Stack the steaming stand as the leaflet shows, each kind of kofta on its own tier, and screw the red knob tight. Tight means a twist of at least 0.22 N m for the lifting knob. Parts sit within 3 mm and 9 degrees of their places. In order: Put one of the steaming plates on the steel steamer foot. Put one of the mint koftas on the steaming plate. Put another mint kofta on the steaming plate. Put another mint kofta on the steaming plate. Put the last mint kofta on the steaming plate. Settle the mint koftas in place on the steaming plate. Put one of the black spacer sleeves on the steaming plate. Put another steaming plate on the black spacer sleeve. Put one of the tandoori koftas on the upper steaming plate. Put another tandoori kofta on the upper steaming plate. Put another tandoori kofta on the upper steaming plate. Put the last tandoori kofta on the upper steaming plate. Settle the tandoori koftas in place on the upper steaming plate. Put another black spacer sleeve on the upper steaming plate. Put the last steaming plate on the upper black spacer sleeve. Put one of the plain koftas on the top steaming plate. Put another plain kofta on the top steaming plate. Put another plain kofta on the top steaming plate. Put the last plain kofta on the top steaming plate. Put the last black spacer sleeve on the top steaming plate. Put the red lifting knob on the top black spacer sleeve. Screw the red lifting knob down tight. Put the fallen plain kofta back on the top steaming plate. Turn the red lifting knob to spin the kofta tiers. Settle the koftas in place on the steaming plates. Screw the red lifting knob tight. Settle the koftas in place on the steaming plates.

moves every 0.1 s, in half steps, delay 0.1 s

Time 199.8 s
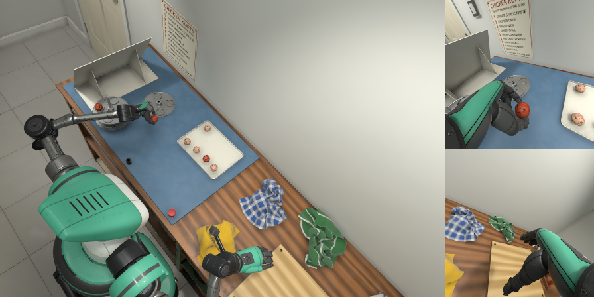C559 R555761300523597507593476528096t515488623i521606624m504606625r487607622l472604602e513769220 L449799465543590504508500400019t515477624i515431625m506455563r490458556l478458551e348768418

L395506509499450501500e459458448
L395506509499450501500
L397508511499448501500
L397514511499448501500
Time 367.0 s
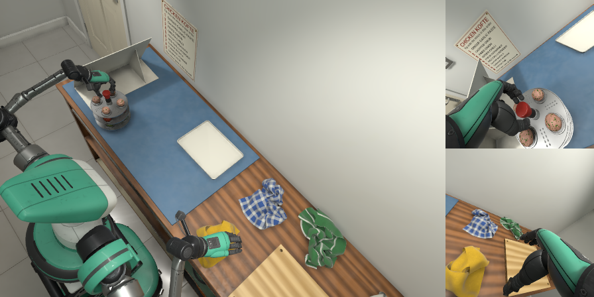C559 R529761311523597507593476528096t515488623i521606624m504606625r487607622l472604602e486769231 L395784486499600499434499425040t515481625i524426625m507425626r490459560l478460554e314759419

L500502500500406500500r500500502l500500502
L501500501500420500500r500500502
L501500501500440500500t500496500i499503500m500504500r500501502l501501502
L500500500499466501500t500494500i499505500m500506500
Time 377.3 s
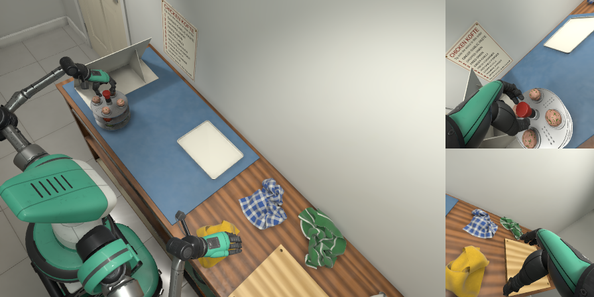C559 R529761311523597507593476527096t515488623i521606624m504606625r487607622l472604602e486769231 L395784486500600499422499437040t516481625i524425625m506426625r490460560l479460554e314757419

L500498500501404499500r500499503l500500502
L500500500500406500500r500500502l500500502
L503500500500420500500
L501500501500440500500t500496500i500503500m500503500r500500501
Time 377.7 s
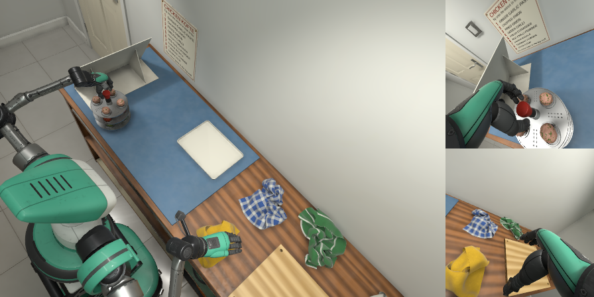C559 R529761311523597507593476528096t515488623i521606624m504606625r487607622l472604602e486768231 L395784486501600500477500403041t515481625i524425625m506425625r490460565l479460558e316754420

L500500500499468501500t500494500i500505500m500505500
Lm500505500
Lt500495500i500505500m500505500
L499500499500504500500t500499500i499500500m500501500
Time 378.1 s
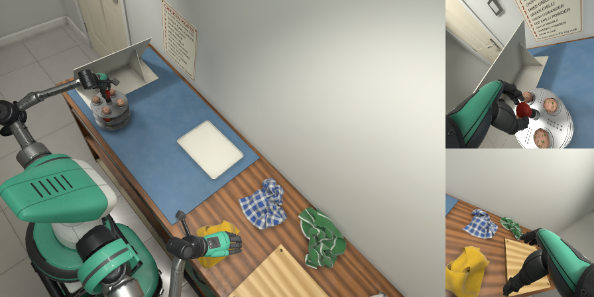C559 R529762311523597507593476528096t515488623i521606624m504606625r487607622l472604602e486768231 L396784486500600500505500400033t515477625i524429625m506429625r490460566l479460559e321758426

L500500500500518500500t500495499i499501500m500502499r500500499
L500500500500534500500t501490497i499504499m500504498r500500497l500500498
L500500500500560500500t501486496i499506498m500506497
L500498500500580500500m500505498r500500497l501500497
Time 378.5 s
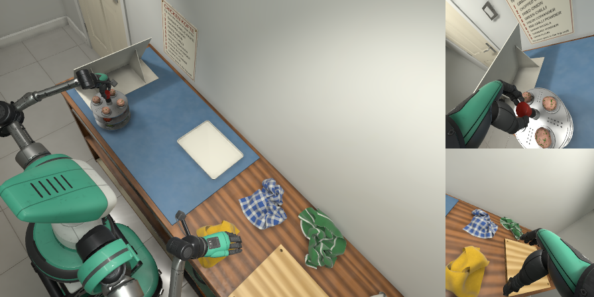C559 R529762311523597507593476528096t515488623i521606624m504606625r487607622l472604602e486768231 L396784486500600500493500400029t516475624i523431625m506431625r490460565l479460559e319756424

L499498501501592499500t500486497i500506499m500507499r500500497
L499498501501594499500i500507499l501499498
L500498500501594499500m500507498r500500497l500500498
L501498501500594500500t499487497l500500498
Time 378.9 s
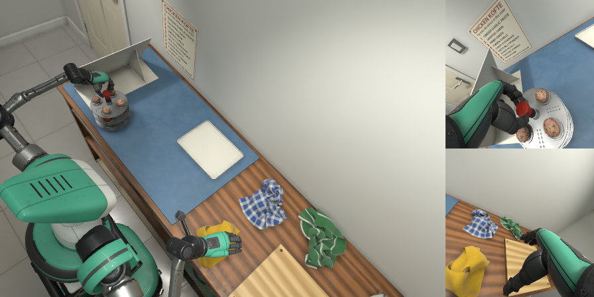C559 R529761311523597507593476528096t515488623i521606624m504606625r487607622l472604602e486768231 L395784486500600500438500421028t516474624i524431625m506432625r490460561l479460556e314755418

L500498500500594500500r500499497l500500498
L500498500501594499500
L500496500503594500500r500499498l500499498
L500496500503592500500
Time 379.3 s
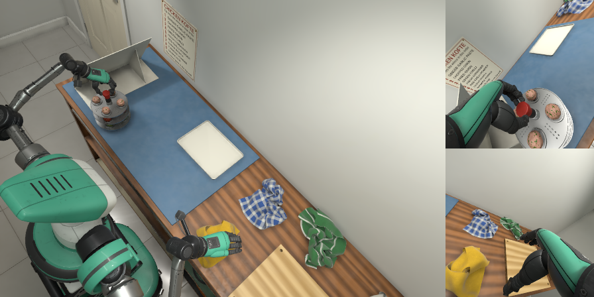C559 R529761311523597507593476528096t515488623i521606624m504606625r487607622l472604602e486768231 L395784486500600499403500474028t516474624i524432625m506432625r490459558l479460553e318763424

L500498500501576501500
L500498500500556500500r499499499l500499499
L499496499501530501500
hold
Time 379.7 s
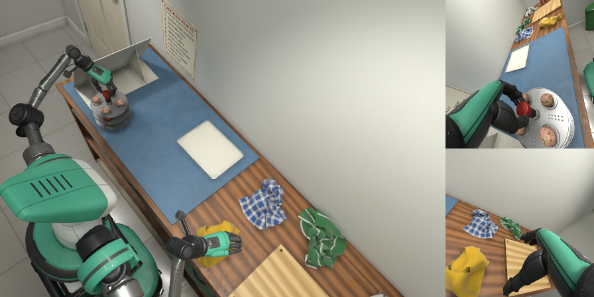C559 R529761312523597507593476528096t515488623i521606624m504606625r487607622l472604602e486768231 L396784486501600500404501527027t516474624i524432625m506432625r490459557l478459552e331773435

L499498499r500498499
hold
hold
L499498499499490501500t500493498i499503499m500503499r500501500
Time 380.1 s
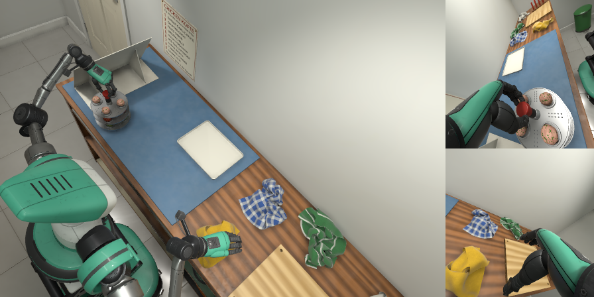C559 R529761311523597507593476527096t515488623i521606624m504606625r487607622l472604602e486768231 L396784486500600500405500531027t516474624i524432625m506432625r490457556l478458551e332774436

L499498499499476501500t501500500i500501500m500501500
L500498500500448500500t500501500i500499500m500499500
L500498500500422500500t501501500i500498500m500498500
L500498497499406499500t501502500i500497500m500498500e424432429
